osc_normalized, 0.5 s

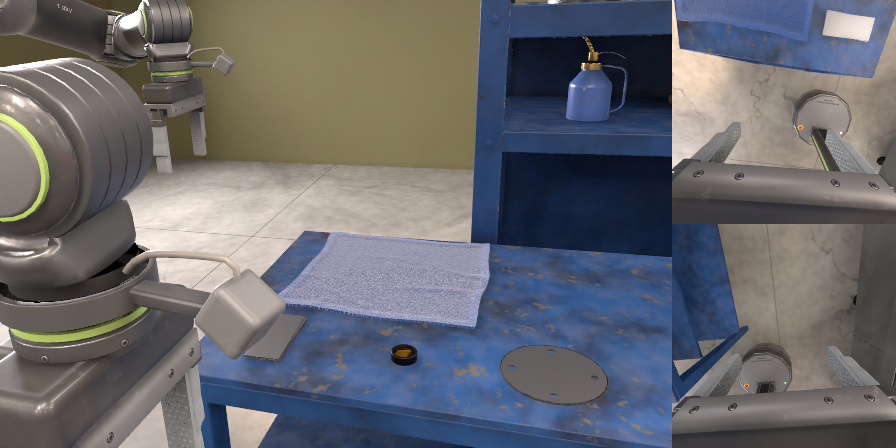R 641 -234 194, 0 0 -100, 0 -100 0, 110. L 310 393 232, 0 0 -100, 5 -100 0, 110. Camera 830 -433 453, -29 89 -35, 96 29 -4

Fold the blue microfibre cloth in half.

[0.001, -0.004, -0.005, 0.000, 0.000, 0.000, -1.00, 0.338, 0.236, -0.154, -0.004, -0.006, 0.747, -0.33]
